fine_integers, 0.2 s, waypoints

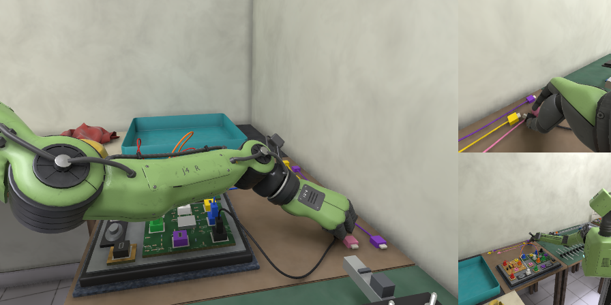R 521 -698 38, 60 -20 -78, -23 -97 7, 9, tips 15 30 124, 15 64 125, 6 43 75, -10 40 66. Base. Camera -30 -741 359, 85 42 -32, 44 -90 -1
52144,-69799,3762,28207,-2929,9819,921,1487,2961,12438,1539,6430,12498,639,4333,7476,-1002,4044,6630,0,0,0

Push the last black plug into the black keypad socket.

52568,-69874,2832,28311,-3003,9863,950,1486,2975,12435,1489,6471,12484,634,4321,7473,-1001,4044,6639,1,0,-3
